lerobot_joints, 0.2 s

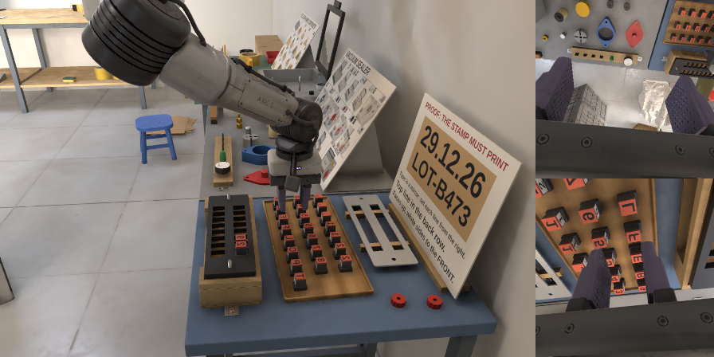R joints 40 73 -81 111 61 -60 130, 346 -412 101, 0 0 -100, -100 -7 0, 33. L joints 97 8 -82 97 98 -98 90, 444 -63 483, 0 0 -100, 0 -100 0, 94. Torso joints 416. Base. Camera 274 -1141 546, 3 88 -48, 100 -3 0
{"right_j1.pos": 40.0, "right_j2.pos": 73.2, "right_j3.pos": -81.0, "right_j4.pos": 110.6, "right_j5.pos": 60.7, "right_j6.pos": -59.6, "right_j7.pos": 130.2, "right_grip.pos": 35, "left_j1.pos": 97.1, "left_j2.pos": 8.4, "left_j3.pos": -81.9, "left_j4.pos": 97.0, "left_j5.pos": 98.2, "left_j6.pos": -98.1, "left_j7.pos": 89.7, "left_grip.pos": 100, "t1.pos": 416.5, "forward.pos": 0.0, "left.pos": 0.0, "turn_left.pos": 0.0}

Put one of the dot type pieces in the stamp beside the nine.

{"right_j1.pos": 41.7, "right_j2.pos": 65.4, "right_j3.pos": -79.8, "right_j4.pos": 105.1, "right_j5.pos": 60.4, "right_j6.pos": -63.3, "right_j7.pos": 130.6, "right_grip.pos": 35, "left_j1.pos": 97.1, "left_j2.pos": 8.5, "left_j3.pos": -81.9, "left_j4.pos": 97.0, "left_j5.pos": 98.2, "left_j6.pos": -98.1, "left_j7.pos": 89.7, "left_grip.pos": 100, "t1.pos": 416.5, "forward.pos": 0.0, "left.pos": 0.1, "turn_left.pos": 0.0}
